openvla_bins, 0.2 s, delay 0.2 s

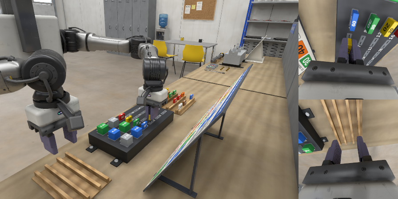R -210 99 435, -3 91 41, -55 33 -77, 40. L 10 56 685, -3 91 41, -84 -25 48, 8. Base. Camera 409, 3 -91 -41

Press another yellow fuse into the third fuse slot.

128 128 128 128 128 128 108 128 130 129 128 128 128 0 128 128 128
